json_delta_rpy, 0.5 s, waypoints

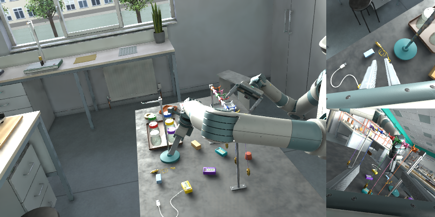R 488 -138 233, 25 97 -7, 90 -20 39, 128. L 733 204 142, 44 10 -89, 13 -99 -5, 24. Base. Camera 219 1144 932, 43 -77 -46, -90 -41 -15

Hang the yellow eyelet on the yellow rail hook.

{"right": {"position": {"x": -0.5, "y": -0.8, "z": 0.1}, "rotation": {"roll": 0.0, "pitch": -0.1, "yaw": 0.0}}, "left": {"position": {"x": 31.4, "y": -25.1, "z": -98.0}, "rotation": {"roll": -2.7, "pitch": 0.7, "yaw": -12.8}}, "base": {"forward": 0.0, "left": 0.4, "turn_left": 0.0}}
